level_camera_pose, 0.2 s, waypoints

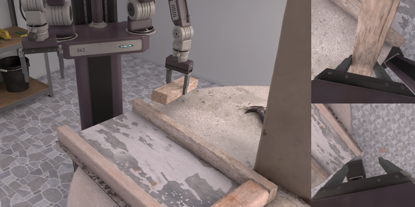R -386 540 1150, 0 100 0, -95 0 -30, 110. L 104 714 1409, -5 100 3, -86 -6 51, 71. Camera 1560, 1 49 87, 100 -2 0
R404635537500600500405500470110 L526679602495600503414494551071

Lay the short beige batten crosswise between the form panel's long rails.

R403635537500600500405500470110 L517670597496600505417494556061
